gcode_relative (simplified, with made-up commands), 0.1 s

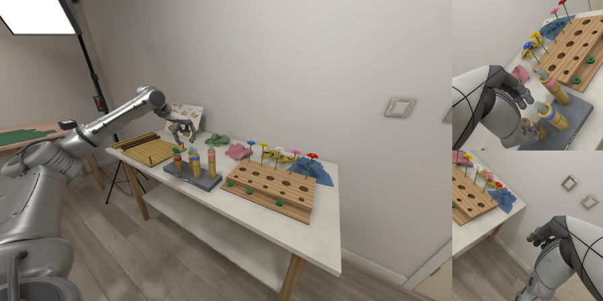R 413 -381 372, 0 0 -100, 100 0 0, 104, tips 9 -10 133, 25 112 135, 7 113 135, -11 113 131. L 674 438 247, 2 1 -100, -83 56 -1, 38, tips 14 -24 134, 25 -78 135, 7 -78 135, -11 -43 71. Base. Head 21 27. Camera 140 33 524, 83 32 -45, 36 -93 0

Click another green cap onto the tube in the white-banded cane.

T2 G91 G1 X-2.9 Y-18.7 Z-5.4 A0.1 B0.1 C-4.2 S38.4
